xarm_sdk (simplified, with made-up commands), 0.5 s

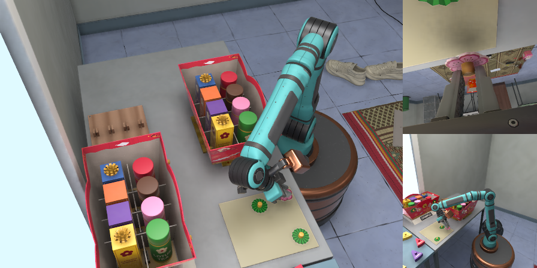R 523 331 53, -63 23 -74, -34 -94 0, 15. Base. Camera 1160 734 1188, -38 -51 -77, -81 59 1
arm.set_servo_cartesian([522.5, 331.3, 53.2, 179.9, 42.5, -20.1])
arm.set_gripper_position(119)
base.move(0.0, 0.0, 0.0)

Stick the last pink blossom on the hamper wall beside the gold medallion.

arm.set_servo_cartesian([449.4, 285.5, 129.9, 180.0, 14.7, -20.2])
arm.set_gripper_position(117)
base.move(0.1, 0.0, 0.0)
